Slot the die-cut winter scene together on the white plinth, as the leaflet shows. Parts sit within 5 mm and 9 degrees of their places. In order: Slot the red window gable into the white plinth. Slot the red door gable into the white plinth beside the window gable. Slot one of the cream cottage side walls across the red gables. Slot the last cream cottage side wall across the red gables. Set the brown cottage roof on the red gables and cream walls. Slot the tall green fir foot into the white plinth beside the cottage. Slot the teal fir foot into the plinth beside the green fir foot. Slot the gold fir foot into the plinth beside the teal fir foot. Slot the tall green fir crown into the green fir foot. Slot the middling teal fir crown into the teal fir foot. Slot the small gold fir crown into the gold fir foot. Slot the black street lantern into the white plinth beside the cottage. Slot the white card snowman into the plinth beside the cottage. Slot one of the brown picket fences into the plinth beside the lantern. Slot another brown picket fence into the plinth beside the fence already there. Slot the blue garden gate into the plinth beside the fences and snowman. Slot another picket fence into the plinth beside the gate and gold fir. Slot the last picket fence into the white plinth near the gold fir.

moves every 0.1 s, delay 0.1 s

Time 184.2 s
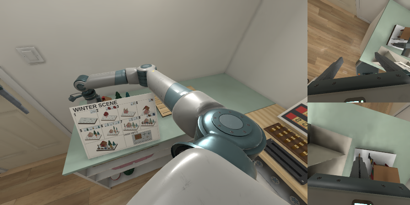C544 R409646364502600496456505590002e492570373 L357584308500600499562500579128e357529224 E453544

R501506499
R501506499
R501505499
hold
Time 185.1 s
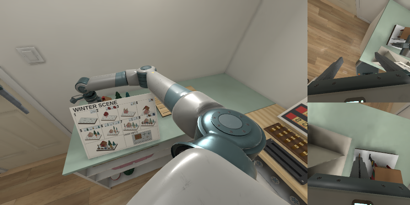C544 R409649364502600496456505590003e492572372 L357584308500600499562500579128e357529224 E453544

R501498499
hold
R500497499
R500497500
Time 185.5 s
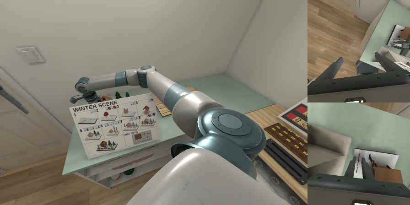C544 R409649364502600496456505590022e492572372 L357584308500600499562500579128e357529224 E453544

hold
R501498499
hold
hold
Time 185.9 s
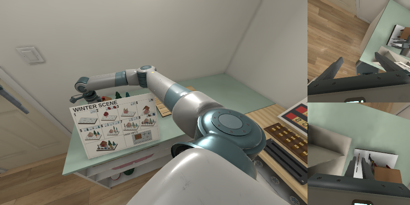C544 R409649364502600496456505590022e492572372 L357584308500600499562500579128e357529224 E453544

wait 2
Re495493499
Re494482500
Re492475500
Re493472500
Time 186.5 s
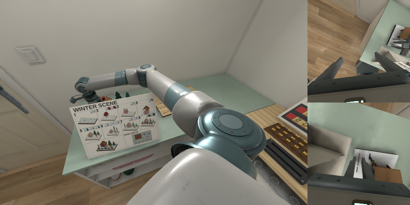C544 R409649364502600496456505590022e491567373 L357584308500600499562500579128e357529224 E453544

Re490473498
Re491474498
hold
hold
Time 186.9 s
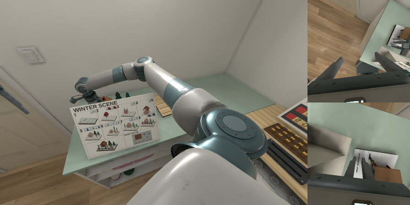C544 R409649364502600496456505590022e489558373 L357584308500600499562500579128e357529224 E453544

hold
hold
hold
R501486499e498492499 Le499499502
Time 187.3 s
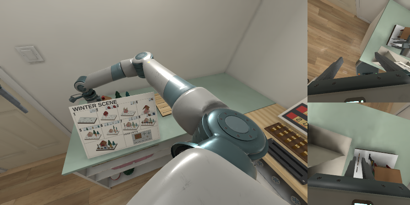C544 R409647364502600496456505590022e489556373 L357583308500600499562500579128e357528224 E453544

R501472500e499484500
R501454500e502476501
R501444499e501470500
R501434499
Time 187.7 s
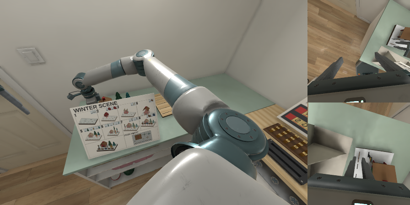C544 R409638364502600496456505590022e491551373 L357585308500600499562500579128e357530224 E453544

R503431500
R512434503
R523441508
R540454515e536476511
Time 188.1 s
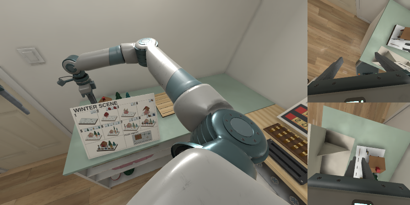C544 R412616365502600496456505590022e496540375 L357585308500600499562500579128e357530224 E453544

R553467520500501500500e549483515
R562480523e558489516
R567490523500501500500e563498516
R569497522500501500500e564501513
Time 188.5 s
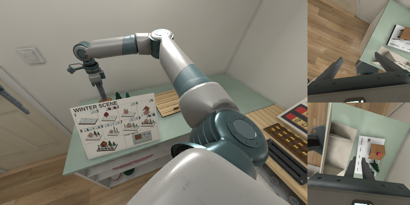C544 R430607372501600496457504590022e514534380 L357585308500600499562500579128e357530224 E453544

R570502521
R570505519501501499500
R570507518501501499500
R570508517
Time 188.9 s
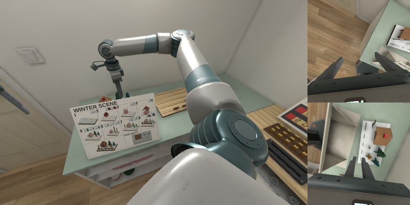C544 R453609379501600497458503591022e538536382 L357585308500600499562500579128e357530224 E453544

R570510515500501500500e567511496
R570511514501501500500
R570511512
R570512511501501499500
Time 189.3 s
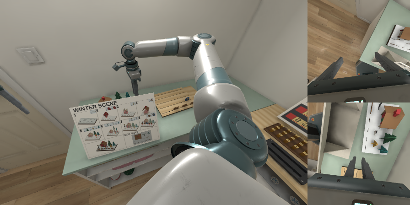C544 R476612384500600498458502591022e561540380 L357584308500600499562501579128e357530224 E453544

R571512510500502499500
R571513508
R571514507501501500500
R570516505501501500500
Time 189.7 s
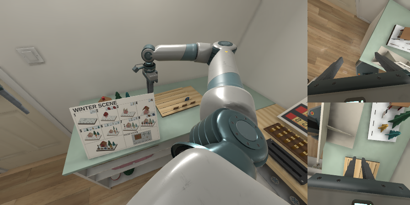C544 R500617388500600498460502592022e583547373 L357584308500600499562501579128e356530224 E453544

R569518505
R568521503501501500500
R567524502
R565529501501501499500
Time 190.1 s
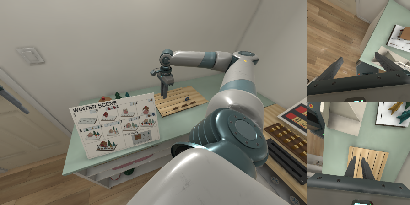C544 R522624390500600499461501592022e603554361 L357584308500600499562501579128e356530224 E453544

R562534500
R553539499501501499500
R541542499501501500500
R526539498
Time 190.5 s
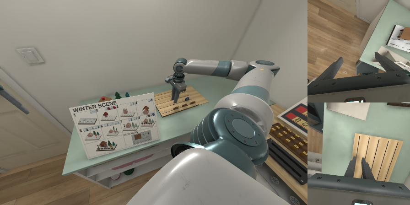C544 R540637390500600500462500592022e615558350 L356584308500600499562501579128e356530224 E453544

R514531499
R505519499
hold
hold
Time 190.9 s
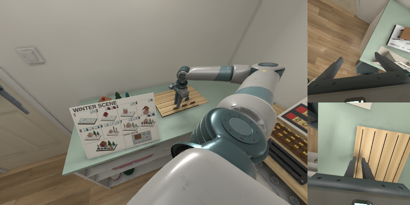C544 R544645390500600500462500593022e616558349 L356584308500600499562501579128e356530224 E453544

hold
hold
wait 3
R501504499500501500500
R501509499
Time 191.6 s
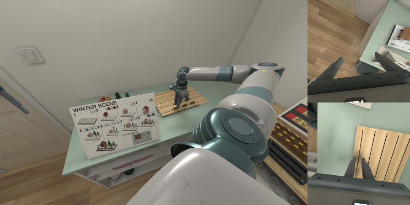C544 R544645390500600500462500593022e616558349 L356584308500600499562501579128e356530224 E453544

R501515499
R500517499
R500514499
R500509498
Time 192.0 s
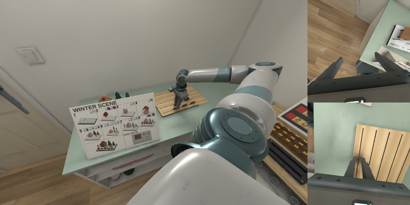C544 R544651390500600500463500593022e615558350 L356584308500600499562501579128e356530224 E453544

hold
hold
R500499499
R500499499500500500478
hold
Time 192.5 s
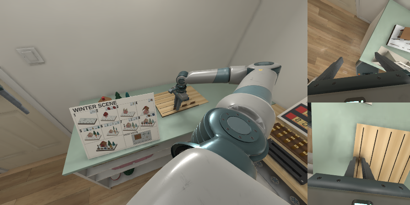C544 R544652390500600500463500593022e614558350 L356584308500600499562501579128e356530224 E453544

hold
hold
hold
R500498499
R500496499e499503500
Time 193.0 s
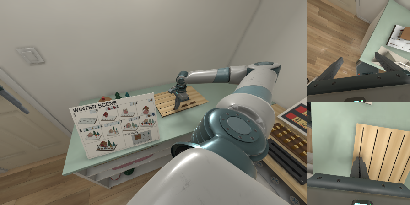C544 R544652390500600500463500593002e614558350 L356584308500600499562501579128e356530224 E453544

R500486499e501504498
R498474498
R492459497500499500500
R483448495
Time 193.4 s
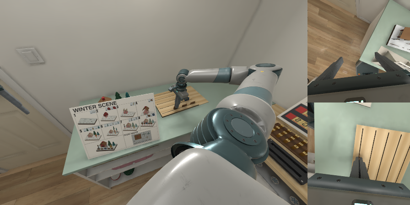C544 R543646390500600500463500593002e616559349 L356585308500600499562501579128e356530224 E453544

R470445494
R458447492500499500500
R448455490
R442462489500499500500
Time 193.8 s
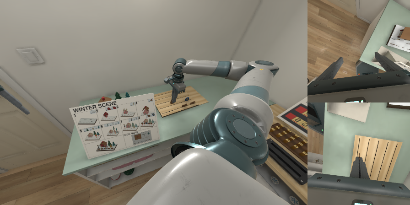C544 R531629388500600500462500592002e610556355 L356585308500600499562501579128e356530224 E453544

R438469488500498500500
R435473488e446480538
R433478487e442477537
R432481487500499500500
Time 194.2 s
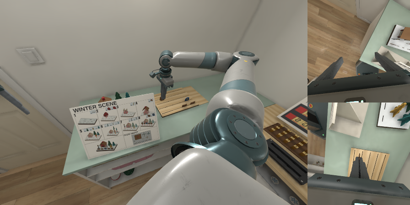C544 R510620384500600500460500592002e593550368 L356585308500600499562501579128e356530224 E453544

R432484487
R431485487
R431486487500499501500
R431487486
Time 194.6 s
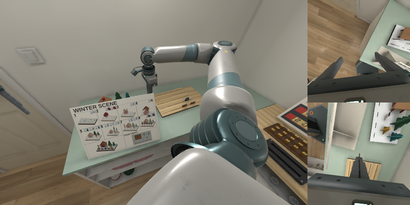C544 R487615381501600500460500591002e572544377 L357585308500600499562501579128e356530224 E453544

R431489487500498501500e429484516
R430490487e428485512
R430491487e428486508
R430493486500499501500e427490504
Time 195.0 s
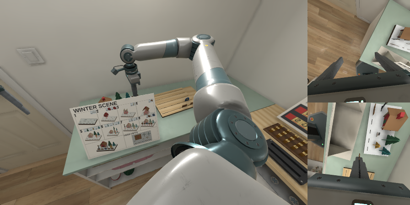C544 R464612377501600500458500591002e549539382 L357585308500600499562501579128e357530224 E453544

R430495486e427491500
R430498487
R431504487501499501500
R433511487
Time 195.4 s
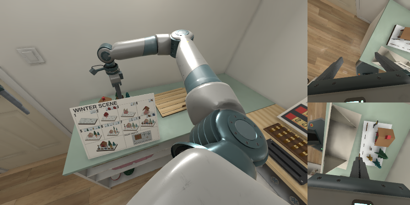C544 R441611373501600499457501590002e525536382 L357585308500600499562501579128e357530224 E453544

R439523488501498501500
R449534490
R467549494e461527493
R483558497e475531496
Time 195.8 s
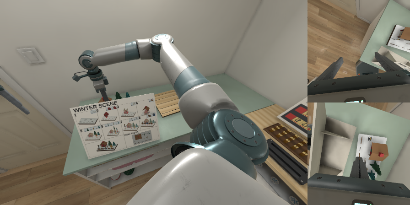C544 R423621370501600500456501590002e507541379 L357585308500600499562501579128e357530224 E453544

R495561499e488533499
R500558499e490534499
R501548500e494528499
R501536499e493521498
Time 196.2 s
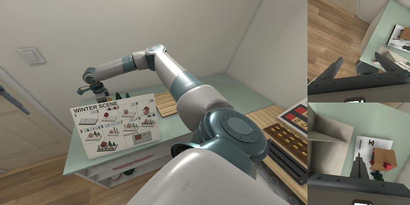C544 R421641370500600500456500590002e503552378 L357585308500600499562501579128e357530224 E453544

R501521500
hold
hold
hold
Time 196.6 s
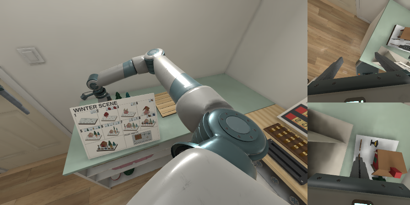C544 R422646370500600500456500590002e503554378 L357585308500600499562500579128e357530224 E453544

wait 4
R500500498
R500501498
R501503498
R501505499
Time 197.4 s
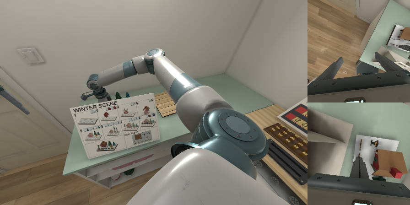C544 R421647370500600500456500590002e503554378 L357585308500600499562500579128e357530224 E453544

R501506499
R501506499
R500506499
R500505499
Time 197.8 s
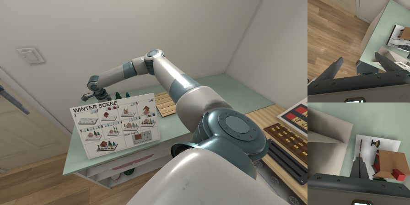C544 R422649370500600500456500590002e503556378 L357585308500600499562501579128e357530224 E453544

hold
R501501499
hold
hold
R501499499499500500520
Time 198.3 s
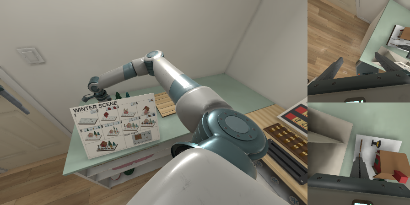C544 R421650370500600501456500590002e502556378 L357585308500600499562500579128e357530224 E453544

hold
hold
R500498499
R500497499
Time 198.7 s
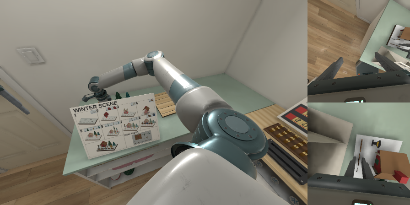C544 R422650370500600500456500590022e503556378 L357585308500600499562501579128e357530224 E453544

R500495499
R501486499
R501474499
R501458499
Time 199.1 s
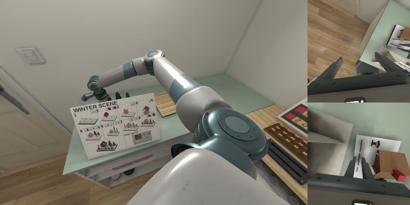C544 R422646370500600500456500590022e503555378 L357585308500600499562501579128e357530224 E453544

R502445500e502470500
R505436502
R510433506
R523440512500501500500
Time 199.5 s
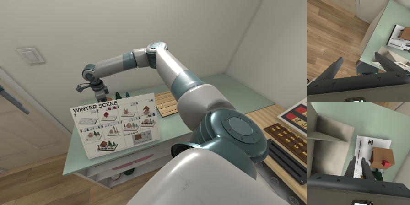C544 R423627371500600500456500590022e507544379 L357585308500600499562500579128e357530224 E453544

R535450518
R548467525
R556482528500501499500e551492508
R561496529
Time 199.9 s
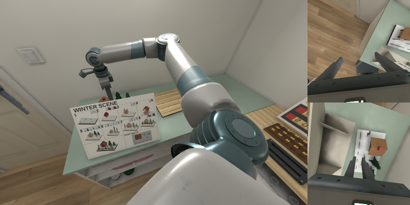C544 R436614378499600500457500590022e522538382 L357585308500600499562500579128e357530224 E453544

R563504528500501499500
R564508526
R565510524
R565510523500501500500e557511498
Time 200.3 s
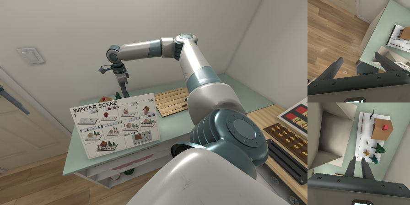C544 R457617387500600500457500590022e542541383 L357585308500600499562500579128e357530224 E453544

R565510522e556510495
R565510521e556510492
R566510519500501499500e556510489
R566510519
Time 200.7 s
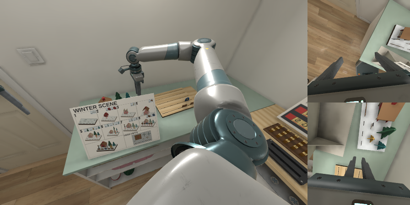C544 R478621395499600500458500591022e562544380 L357585308500600499562501579128e356530224 E453544

R566510518500501499500
R566510518
R566510518500501500500
R566510518
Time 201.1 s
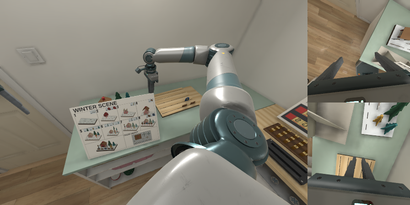C544 R500624401500600500459500591022e581549374 L357585308500600499562501579128e356530224 E453544

R566510517
R566510517501501499500
R566510517
R567511515501502499500
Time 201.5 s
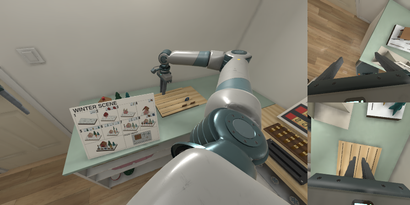C544 R522628407500600500460500592022e596553366 L357585308500600499562501579128e356530224 E453544

R567511514
R567512512
R567512511500501500500
R567514509e528509473
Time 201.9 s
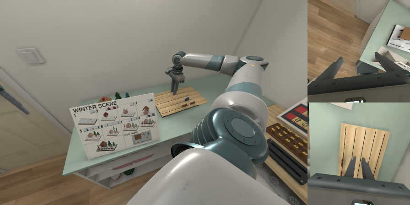C544 R544632412500600500461500592022e608556356 L356585308500600499562501579128e356530224 E453544

R567515507e526509474
R562517505e523511475
R555518503501501499500
R539519501
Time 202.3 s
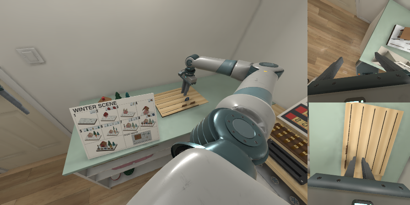C544 R565638415499600500462500592022e617559348 L356585308500600499562501579128e356530224 E453544

R524518500
R511513499
hold
R501501498500500500500
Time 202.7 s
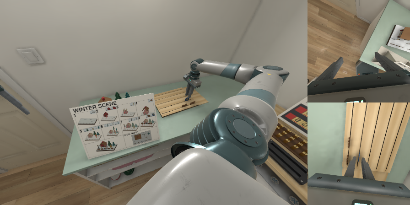C544 R571643415500600500462500593022e618560346 L356585308500600499562501579128e356530224 E453544

hold
hold
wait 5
R501504500
R501510501
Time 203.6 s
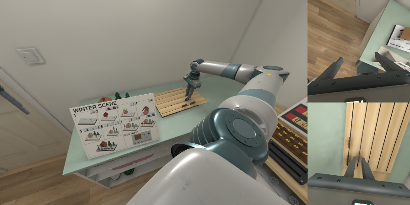C544 R571644415500600500462500593022e618560346 L356585308500600499562501579128e356530224 E453544

R501517500
R500519500
R500516499
R500510499
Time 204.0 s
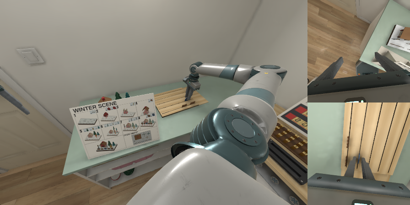C544 R571650415500600500462500593022e617559347 L356585308500600499562501579128e356530224 E453544

hold
hold
hold
R500499499500500500478
hold
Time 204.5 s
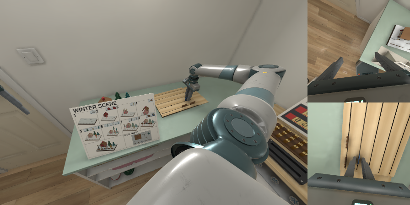C544 R571651415500600500462500593022e617559347 L356585308500600499562501579128e356530224 E453544

hold
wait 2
R500498499
R500496499
R500488498
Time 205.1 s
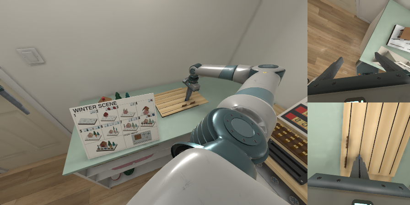C544 R571651415500600500462500593002e617559348 L356585308500600499562501579128e356530224 E453544

R497480498
R485475495
R470476491
R453480487500499500500
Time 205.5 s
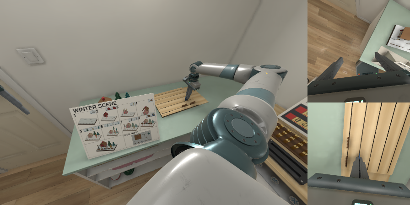C544 R569645415500600500462500593002e617559347 L356585308500600499562501579128e356530224 E453544

R442485485
R436490483500499500500
R434493482
R433495482500499500500
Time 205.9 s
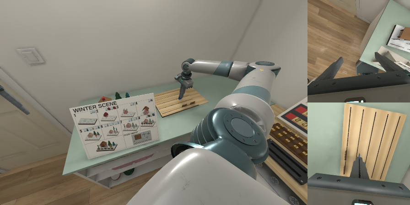C544 R550641410501600500462500592002e610557354 L356585308500600499562501579128e356530224 E453544

R432496482500499501500
R432497482499498501500
R432497481e456491532 Le501500502
R433497481
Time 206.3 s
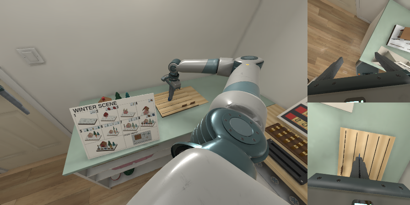C544 R528640405500600500460500592002e598555365 L356585308500600499562501579128e356530224 E453544

R433496481500499500500
R434496481
R433497480
R433497480500499501500e443493524
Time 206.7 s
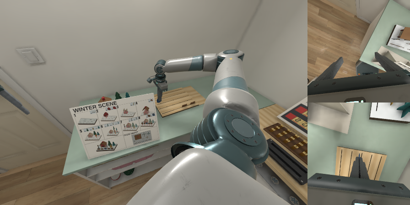C544 R505639399501600500459501591002e581552374 L357585308500600499562501579128e356530224 E453544

R433498479500498501500e439492522
R433497479e438491519
R433497479
R433498479
